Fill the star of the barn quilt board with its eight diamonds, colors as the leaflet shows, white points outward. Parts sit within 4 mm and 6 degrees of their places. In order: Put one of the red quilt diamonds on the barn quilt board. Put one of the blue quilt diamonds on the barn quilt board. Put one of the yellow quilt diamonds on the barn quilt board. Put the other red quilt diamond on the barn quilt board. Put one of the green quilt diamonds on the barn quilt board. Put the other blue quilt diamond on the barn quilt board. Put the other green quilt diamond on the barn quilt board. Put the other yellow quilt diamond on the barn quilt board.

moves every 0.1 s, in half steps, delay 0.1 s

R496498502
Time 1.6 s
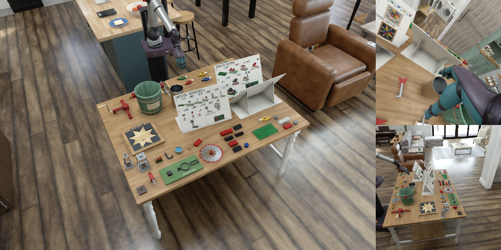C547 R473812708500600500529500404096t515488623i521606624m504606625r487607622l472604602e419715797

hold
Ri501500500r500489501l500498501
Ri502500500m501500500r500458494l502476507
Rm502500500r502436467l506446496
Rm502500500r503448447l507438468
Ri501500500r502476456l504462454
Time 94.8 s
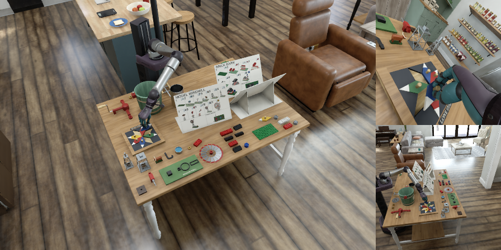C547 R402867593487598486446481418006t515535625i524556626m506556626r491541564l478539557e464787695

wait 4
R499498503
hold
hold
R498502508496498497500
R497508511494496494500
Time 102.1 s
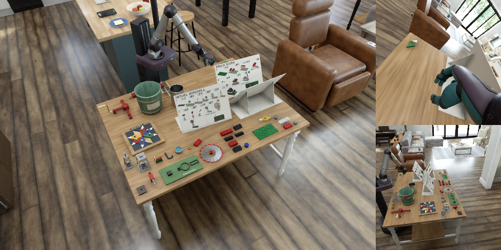C547 R531851759500600499596500527031t515524625i524569625m506569625r491541566l479539560e457725752

R582534612502454499500e584554541
R583538610500454500500
R581540611499454498500
R580544609499454498500
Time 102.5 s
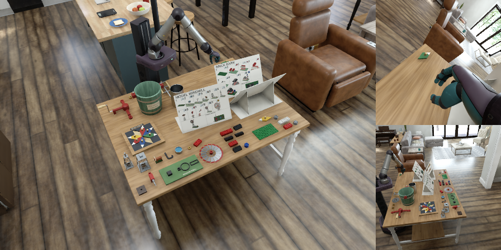C547 R545857778500600500586500552031t515524625i524569625m506569625r491541566l479539560e471734758

R579544607501454497500
R579546607502454499500e572590565
R579548607502454499500
R578550605500456500500
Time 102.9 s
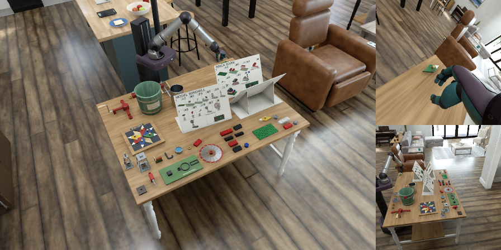C547 R559865796500600500569500573031t515524625i524569625m506569625r491541566l479539560e484747768

R573550599499458498500
R562548584499464498500
R550542571501470497500
R534534550502480499500
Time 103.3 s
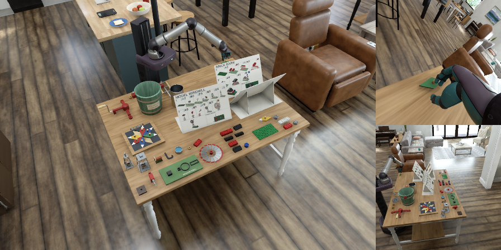C547 R572874813499600499549501587031t515524625i524569625m506569625r491541566l479539560e494765778

R522526531502486499500
R510516515
hold
hold
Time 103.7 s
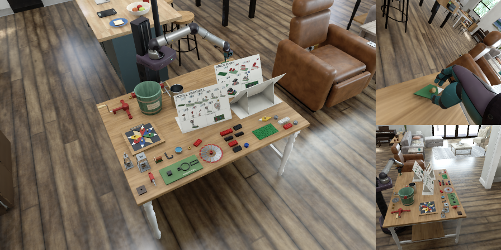C547 R577879820499600500539501592031t515524625i524569625m506569625r491541566l479539560e498777781

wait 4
R496498497
hold
hold
hold
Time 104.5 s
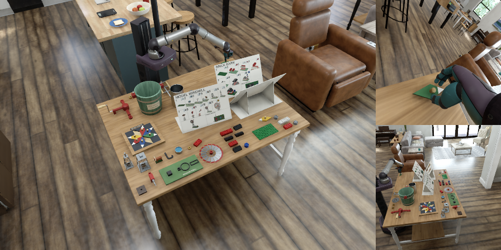C547 R577879820500600500539500592031t515524625i524569625m506569625r491541566l479539560e498777781

R497510499t500506500i500496500m500495500
R497522499
R497530499t500506500i500496500m500495500
R497528499t500505500i500496500m500495500
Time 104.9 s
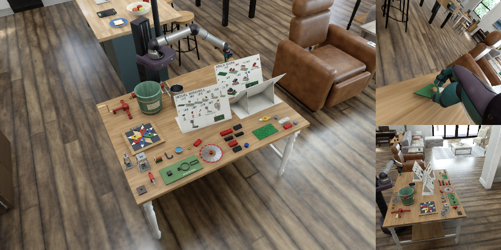C547 R577882820500600500539500592022t515529625i524566625m506565625r491541566l479539560e498778781

R497520499t499505500i500496500m500495500
R496514500t499505500i500496500m500495500
Rt500505500i500496500m500494500e499508507
Rt500505500i500496500m500494500
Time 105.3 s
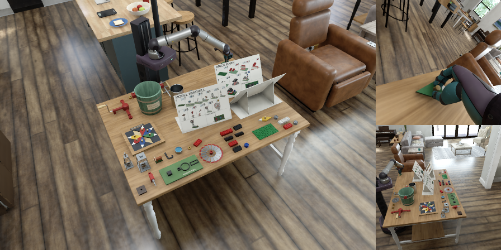C547 R577885820500600500539500592012t515534625i524561625m506559626r491541566l479539560e499781780

R496502502t500506499i500496500m500494499
Ri500495500m500500499
Rt500502499i500495500
R496500497t500505499i500499500m500497499
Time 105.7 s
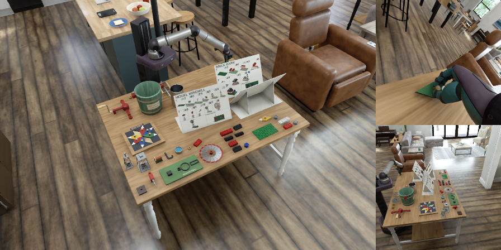C547 R577885820500600500539500592007t515536625i524557626m507557626r491541566l479539560e499781781

R494488497499502498500i499500499m500495499r500500499l500500499
R491470491499506498500t501505499m500496499r499500498
R485440481499516498500l500500498
R476416468502526499500
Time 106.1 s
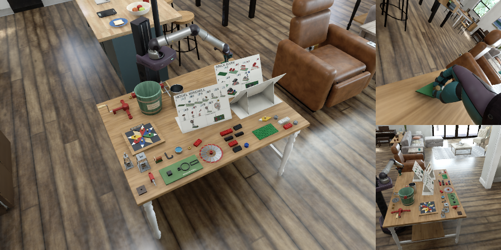C547 R576883819500600499541500591007t515536625i524558625m507557626r490541565l479539559e498779781

R466398455500536500500
R458392443501542502500e442374491
R453392435501546502500e433378494
R450398429500548500500
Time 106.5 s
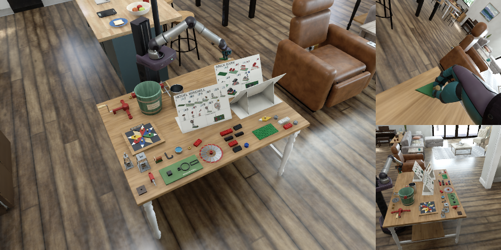C547 R571867811500600500559500581007t516536625i524558625m507557626r490540564l479539558e492761778

R447408424500548500500
R444414419500548500500
R442424411499548503500
R439430406499548503500t499504498r500500499
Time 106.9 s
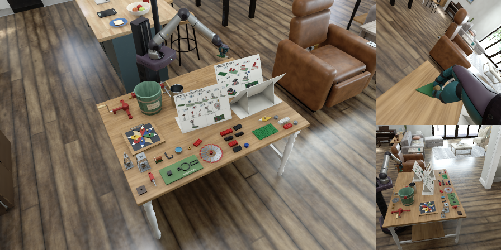C547 R563851798501600500579499561006t516536625i524558625m507557626r490540564l479539558e479742776

R434438401501548502500
R432446396501548502500e425440496
R430454390501550502500
R428460389501548502500
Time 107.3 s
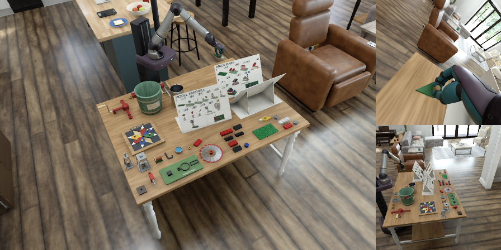C547 R552841782500600501593500537007t515536625i524558625m507556626r490540563l479539557e466730773

R427466383501548502500
R425470379501548502500
R424476378502548504500
R424478378502548504500
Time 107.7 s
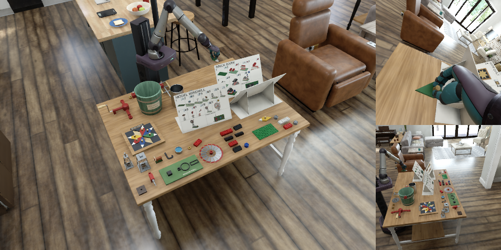C547 R541835762500600502600500509007t515536625i524558625m507556626r490540563l479539557e454722771

R424482378502546504500e455482497
R426484377501546502500e462486498
R426486377501546502500e469488497
R426488377501546502500e474490494
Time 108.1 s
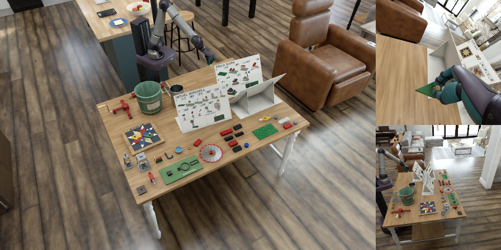C547 R529832741499600504598502482007t515536625i524558625m507556626r490540563l479539557e446719769

R423490376503546501500e479494491
R423492376503546501500
R423492376503546501500
R422494379503546501500
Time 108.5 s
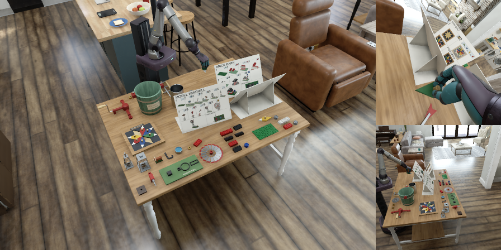C547 R516831721500600506590503456007t515536625i524558625m507556626r490540563l479539557e442717767

R420496380503548501500
R418498379502548499500
R416500380502548499500e523506483
R412500382502548499500
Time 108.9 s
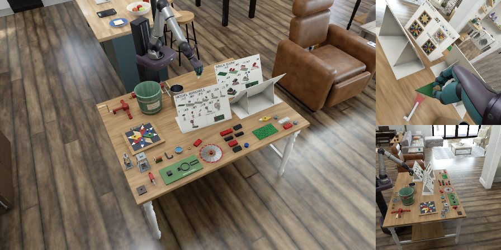C547 R504830700502600507575504433007t515536625i524558625m507556626r490540563l479539557e442717765

R410502385503548501500
R407502389503548501500
R404504391502548499500
R401506395502548499500e535520460
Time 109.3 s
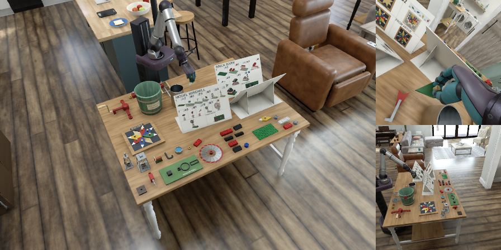C547 R489831681504600509553505416007t515536625i524558625m507556626r490540563l479539557e447719761

R399510398502548499500e539522456
R396512402502548499500e542526452
R393514406501548497500e538528445
R391516409501548497500
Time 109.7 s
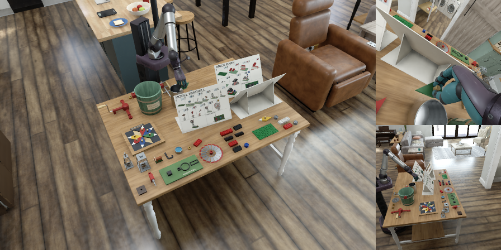C547 R473833664507599509528506404007t515536625i524558625m507556626r490540563l479539557e453722753

R388518413501548497500
R388520416501550497500
R387524418501550497500
R389526422501548497500e530552422
